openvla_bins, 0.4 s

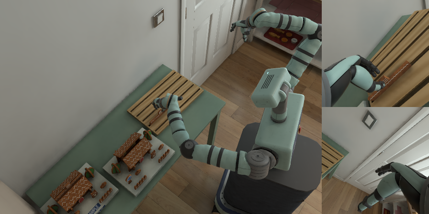R 412 -384 1742, 4 55 83, -59 -66 46, 81, tips 13 -10 103, 18 89 104, 3 90 105. L -6 9 1867, 4 56 83, 73 55 -40, 22, tips 13 -21 104, 17 -55 105, 3 -55 105. Base. Camera 1647, -4 -55 -83

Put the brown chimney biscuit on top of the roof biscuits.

128 128 128 128 128 128 255 128 128 128 128 128 128 128 128 128 129 137 140 130 129 127 62 128 128 128 128 128 128 128 128 127 128 128 128
